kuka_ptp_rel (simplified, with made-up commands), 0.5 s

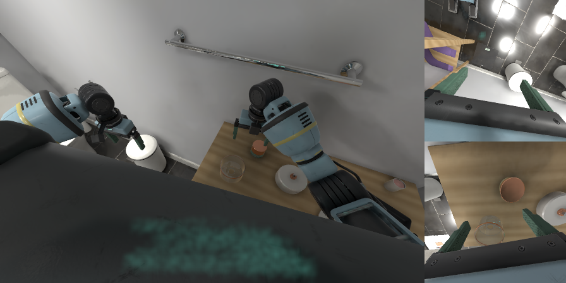R joints 64 1 -46 77 39 -114 50, 494 -26 131, -3 0 -100, 0 -100 0, 110. L joints 28 72 -23 115 72 -92 31, 351 431 122, -3 0 -100, 0 100 0, 110. Torso joints 496. Base. Head 16 54. Camera 113 20 610, 56 16 -81, 27 -96 0

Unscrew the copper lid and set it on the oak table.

R: PTP_REL {A1 5.82, A2 2.39, A3 -3.57, A4 4.48, A5 4.29, A6 -0.42, A7 4.84}
L: PTP_REL {A1 -0.78, A2 4.15, A3 3.90, A4 3.26, A5 2.22, A6 3.36, A7 1.35}
SET_torso({t1 -20.9})
